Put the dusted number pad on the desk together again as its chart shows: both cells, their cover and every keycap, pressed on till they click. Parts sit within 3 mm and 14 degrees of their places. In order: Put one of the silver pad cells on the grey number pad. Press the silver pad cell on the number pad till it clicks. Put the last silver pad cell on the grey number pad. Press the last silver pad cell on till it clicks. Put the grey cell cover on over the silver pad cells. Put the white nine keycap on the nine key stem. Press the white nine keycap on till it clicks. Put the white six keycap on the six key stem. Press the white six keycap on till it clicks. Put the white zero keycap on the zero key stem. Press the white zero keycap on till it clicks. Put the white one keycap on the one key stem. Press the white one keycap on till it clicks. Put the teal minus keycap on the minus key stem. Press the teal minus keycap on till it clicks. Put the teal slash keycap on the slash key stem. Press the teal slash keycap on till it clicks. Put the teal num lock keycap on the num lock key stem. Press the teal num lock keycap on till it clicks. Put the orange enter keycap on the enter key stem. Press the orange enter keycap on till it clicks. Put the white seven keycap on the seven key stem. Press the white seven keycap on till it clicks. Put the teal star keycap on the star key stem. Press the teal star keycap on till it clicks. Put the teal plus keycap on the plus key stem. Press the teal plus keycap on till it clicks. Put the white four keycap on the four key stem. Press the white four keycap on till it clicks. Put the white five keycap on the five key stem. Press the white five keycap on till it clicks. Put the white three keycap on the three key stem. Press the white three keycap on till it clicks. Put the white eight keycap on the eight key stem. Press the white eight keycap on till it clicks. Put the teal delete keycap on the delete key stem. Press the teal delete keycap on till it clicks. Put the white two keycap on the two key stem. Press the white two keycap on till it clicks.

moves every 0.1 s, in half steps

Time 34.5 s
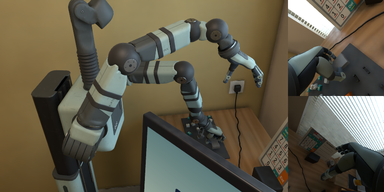C534 R575622458500600500599500485081t513490603i518589604m503590605r489590602e482587437 L574751523500600500400500491020t514484591i514440592m506464556r492466550e532639506

L401482550
L385494556
L376502560m500499498r500499499
L378504561
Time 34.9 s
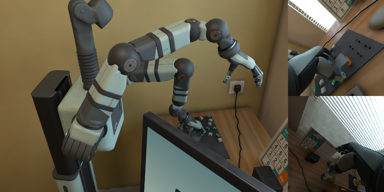C534 R575622458500600500599500485081t513490603i518589604m503590605r489590602e482587437 L550750534500600500400500491020t515484591i514440592m506463553r492466548e533637509

L392506555
L408508544t500482493r500499499
L434508531
L457506519500500500500
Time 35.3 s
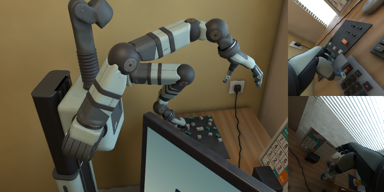C534 R575622458500600500599500485081t513490603i518589604m503590605r489590602e482587437 L533752542500600500400500491020t514484591i514439592m506463553r492465547e535648516

L479502507
L490500502500500500500
hold
hold
